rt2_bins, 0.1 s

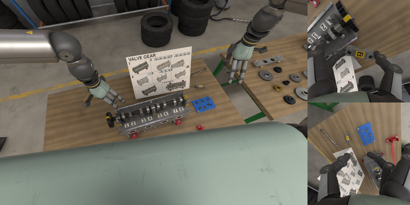R 492 -443 315, -1 0 -100, -99 17 1, 42, tips 0 -31 145, 23 102 129, 0 29 147, -23 102 129. L 426 194 245, 0 0 -100, 49 87 1, 67, tips 0 47 145, 23 -82 143, 0 -38 146, -23 -83 143. Base. Camera 117 -9 782, 44 -6 -90, -13 -99 0

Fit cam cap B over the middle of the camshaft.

0 128 128 128 128 128 128 170 128 128 128 128 128 128 128 128 128 128 128 128 125 109 128 127 129 113 149 128 128 128 128 128 128 128 128 128 128 128 128 128 128 128
